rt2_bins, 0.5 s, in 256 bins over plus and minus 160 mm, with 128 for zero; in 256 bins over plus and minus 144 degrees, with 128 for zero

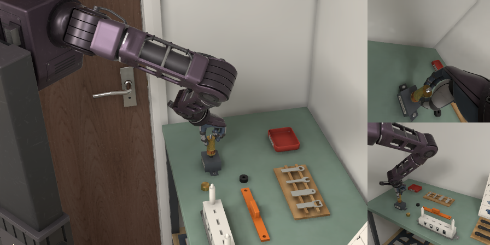R 402 -255 959, -1 0 -100, 98 -22 -1, 24, tips 13 21 105, 20 58 106, 5 59 105, -9 34 55, -18 33 50. Base. Camera -754 -1163 2041, 62 54 -57, 64 -77 -4

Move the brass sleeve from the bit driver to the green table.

0 128 128 125 128 128 128 196 128 126 127 129 129 127 128 124 128 128 128 128 128 128 128 128 128 128
